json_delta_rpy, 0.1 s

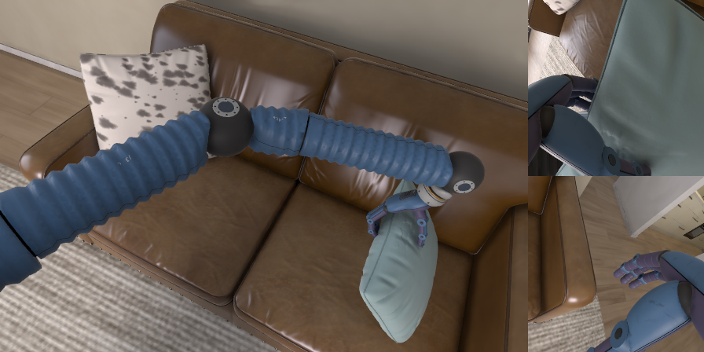R 853 -177 567, 0 0 -100, 100 0 0, 116, tips 15 -27 139, 23 111 142, 6 111 142, -11 111 137. L 907 230 435, 0 -40 -92, 64 -71 30, 88, tips 14 4 143, 23 -101 142, 6 -98 142, -10 -96 137. Camera 423 -38 1213, 23 57 -79, 94 -34 3

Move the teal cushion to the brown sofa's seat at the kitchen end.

{"left": {"position": {"x": 11.6, "y": -15.7, "z": -9.6}, "rotation": {"roll": -1.0, "pitch": -0.7, "yaw": 0.4}, "grip": 0.63}}
